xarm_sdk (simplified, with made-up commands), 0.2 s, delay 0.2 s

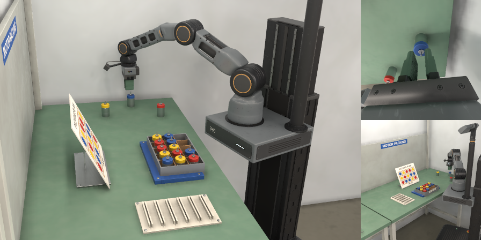R 306 -542 100, -1 0 -100, -32 -95 0, 18. Base. Camera 1177 1202 770, -51 -76 -40, -84 54 3
arm.set_servo_cartesian([305.7, -542.5, 99.8, -179.9, 0.4, -18.4])
arm.set_gripper_position(165)
base.move(0.0, 0.0, 0.0)

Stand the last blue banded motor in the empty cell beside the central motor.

arm.set_servo_cartesian([306.6, -542.5, 75.2, -180.2, 0.1, -18.5])
